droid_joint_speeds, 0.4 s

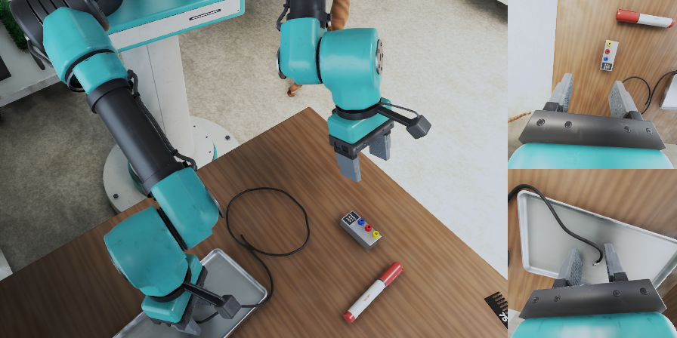R joints -2 73 41 -11 55 140, 876 -216 805, 19 19 -96, 71 -70 0, 38. L joints -12 55 81 -47 39 57, 808 135 907, 34 8 -94, 21 -98 0, 60. Camera 1184 -269 1562, -54 28 -79, 46 89 0

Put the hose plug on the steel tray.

[-0.04, -0.15, 0.06, 0.00, 0.09, 0.02, 0.56, 0.00, 0.00, 0.00, 0.00, 0.00, 0.00, 0.36]
